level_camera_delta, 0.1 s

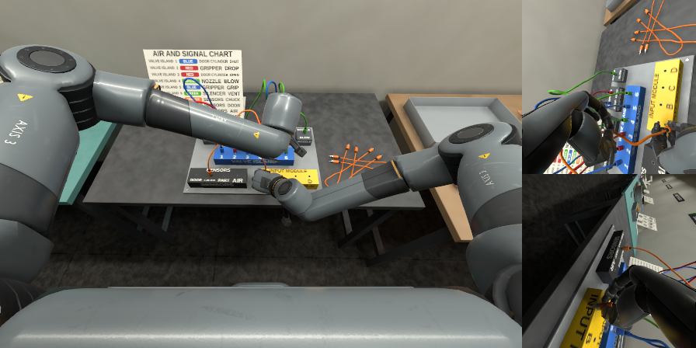R 26 632 375, 24 75 62, -95 6 30, 5, tips 15 37 122, 24 58 125, 6 60 125, -13 53 121. L 18 484 428, -46 88 9, -50 -18 -84, 0, tips 18 -38 108, 24 -52 109, 6 -45 63, -14 -43 56. Base. Head 0 57. Camera 714, 0 84 54, 100 0 0

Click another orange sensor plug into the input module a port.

R500496500500500500495t508533483i498478490m500486494r500500500 L500497500500500500501t500493497i499505497m500500500r500500500 B500500500
